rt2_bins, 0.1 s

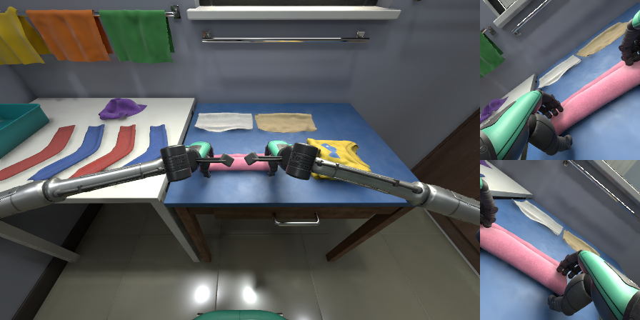R 574 -99 779, 20 7 -98, 98 0 21, 48, tips 15 15 124, 21 78 126, 4 78 125, -12 78 122, -28 81 109. L 570 103 778, 20 -7 -98, -98 0 -20, 48, tips 15 -15 124, 21 -78 125, 4 -78 126, -12 -79 122, -28 -80 109. Base. Head 0 33. Camera 188 0 1205, 69 0 -72, 0 -100 0

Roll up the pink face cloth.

0 128 128 127 128 128 128 125 128 128 128 128 128 128 128 128 128 128 128 128 128 128 128 128 129 128 128 128 128 128 128 128 128 128 128 128 128 128 128 128 128 128 128 128 128 128 128 128 128 128
